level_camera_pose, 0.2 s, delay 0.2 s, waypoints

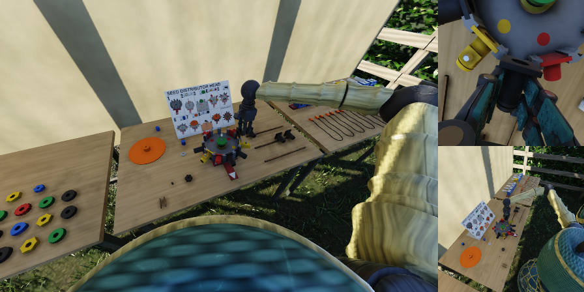R 140 545 611, 0 100 -1, -37 1 93, 27. Base. Head -4 48. Camera 1493, 0 74 67, 100 0 0
R535636403500600499463501593027 B500500500 E500500

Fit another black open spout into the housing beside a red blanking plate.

R535641403500600499464501593017
